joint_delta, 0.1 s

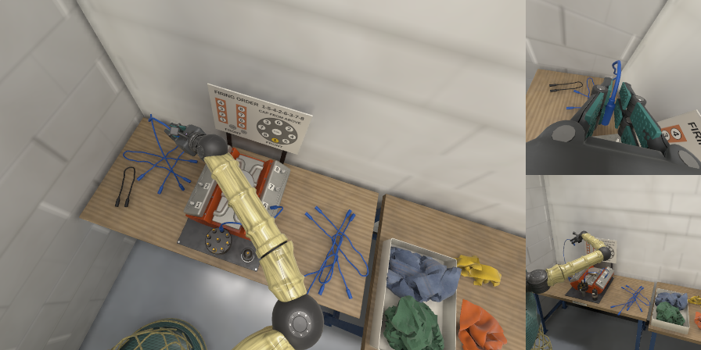R joints 104 61 78 88 124 36 -42, 932 -343 531, 61 60 -51, 75 -65 13, 15. Torso joints 819. Base. Camera 420 -549 1303, 39 -9 -91, -9 -99 6

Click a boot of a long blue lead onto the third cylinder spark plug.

R431490517475528459429485 B500500500
